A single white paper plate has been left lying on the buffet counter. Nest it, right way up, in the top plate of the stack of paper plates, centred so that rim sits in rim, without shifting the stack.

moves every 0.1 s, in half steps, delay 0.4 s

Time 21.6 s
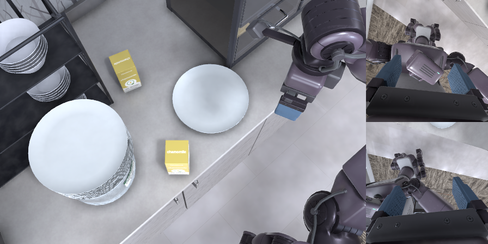C569 R543642321500600501542499591094e618638317 L516640237501600500543500590094e470626172

hold
R495506502499500502500e497506512
R487514506498502506500e494518532
R474528511494504509500e487532555
R459542516493508512500e482540566
R447560520491510516500e484542561
R442572520489514517500e491542550
R445582523489516517500e495546550
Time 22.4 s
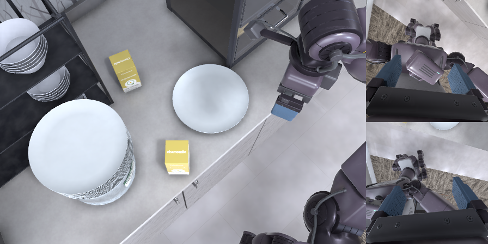C569 R540645322496600499544503590094e617642323 L516640237501600500543500590094e470626172

R448588527488518519500e503544540
R458588530486520518500e513546531
R470586531486522518500e524542520
R476586533486522520460e535532505
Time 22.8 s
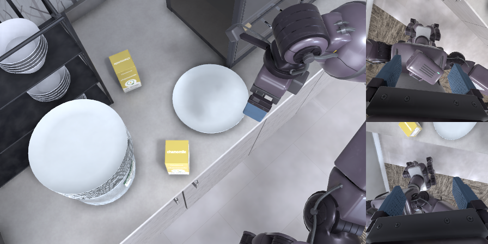C569 R528659326484598493551514585094e614651335 L516640237501600500543500590094e470626172

R485586537485524522460e544512481
R493586540486526520460e546498465
R500584543486528520460e543492461
R504582543486528520473
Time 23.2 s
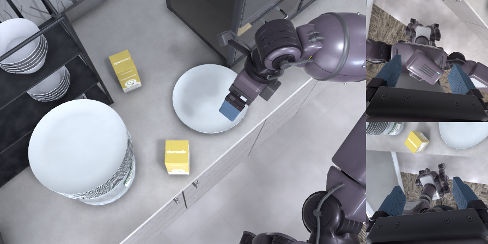C569 R520679332469594486560531574094e618659339 L516640237501600500543500590094e470626172

R513578542487528521500
R520578542487530521500
R524580542486530518500
R527580541486530518500
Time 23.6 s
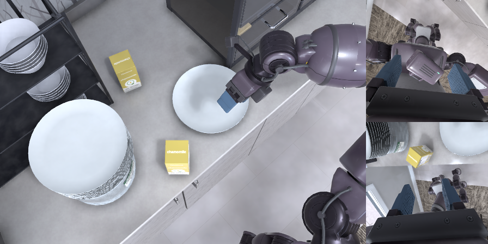C569 R520697341453586483567548557044e627659332 L516640237501600500543500590094e470626172

R532578539488530519500
R536576538491530518500
R539578537491530518500
R541578538491532518500
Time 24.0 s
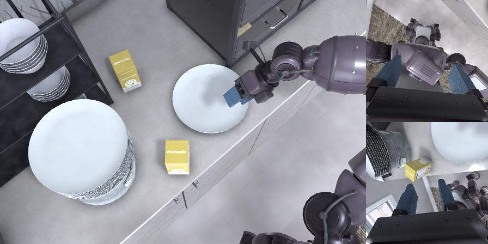C569 R524714349438577486569563537044e634660327 L516640237501600500543500590094e470626172

R542578536491532518500
R544576535491532516500
R543576532491532516500
R540572529493530517500
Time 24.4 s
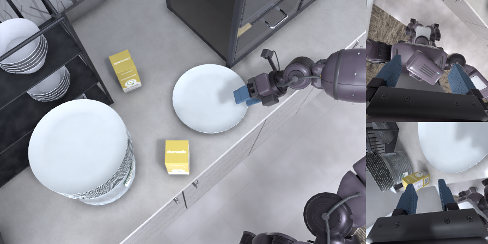C569 R532731357425566496565574517044e639665325 L516640237501600500543500590094e470626172

R533564524494526515500
R527550519494520510500
R518534514495514507500
R512520509499510504500
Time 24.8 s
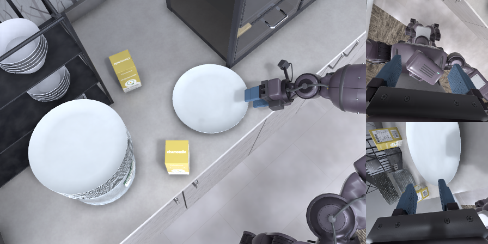C569 R540746364418556510556583498044e647679324 L516640237501600500543500590094e470626172

hold
hold
R500500500
hold
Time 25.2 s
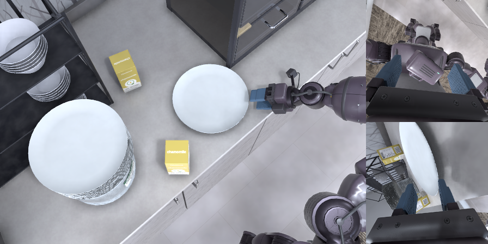C569 R544754367416551517550586490044e651688323 L516640237501600500543500590094e470626172

R497504501
R493510501
R485516500
R476522501
R469520503
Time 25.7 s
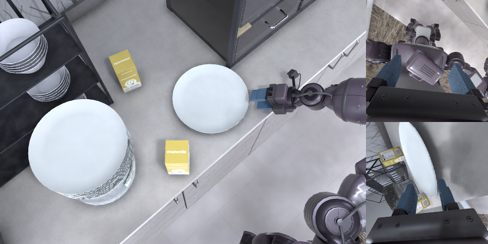C569 R544754367416551518550586489044e651689323 L516640237501600500543500590094e470626172

R471516503
R473510502
R478504502
R482502501498500499500
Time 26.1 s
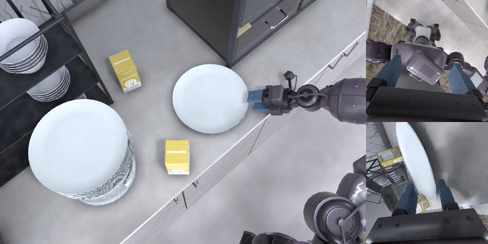C569 R540758367416551518550586489044e648691328 L516640237501600500543500590094e470626172

R484502502
R486500503
hold
hold
